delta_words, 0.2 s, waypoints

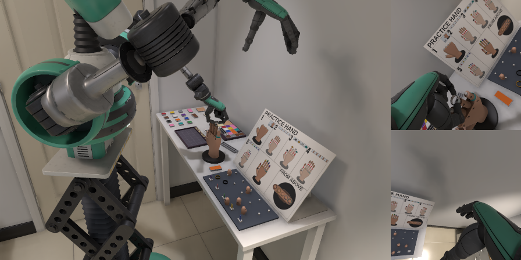R 196 161 776, 0 100 0, 100 0 -5, 96, tips 15 -12 123, 21 106 124, 4 106 125, -13 107 122, -28 104 102. L 105 600 1191, 0 100 0, -100 0 5, 9, tips 17 -30 107, 18 -63 108, 6 -45 63, -10 -43 56, -22 -42 51. Base. Camera 792, 1 47 88, 100 -1 0

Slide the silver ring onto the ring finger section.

R right 0 L down 5 tipaway 0 close 9t500496498i501504498m500500500r500500501l500500500 B500500500
